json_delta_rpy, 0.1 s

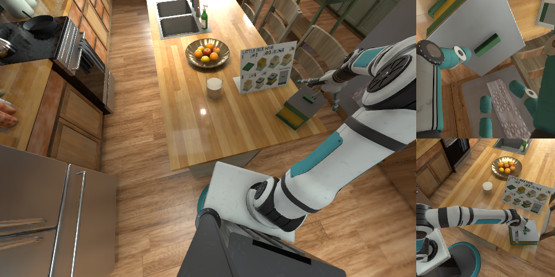R 684 -212 301, 39 -13 -91, 76 -52 40, 70, tips 0 -43 147, 111 -36 131, 25 35 147, -25 35 147, -112 -37 130. Base. Camera 1 203 860, 40 12 -91, 29 -96 0

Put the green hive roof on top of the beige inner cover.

{"arm": {"position": {"x": -9.5, "y": 3.0, "z": 2.1}, "rotation": {"roll": -0.5, "pitch": -1.5, "yaw": 0.0}}}
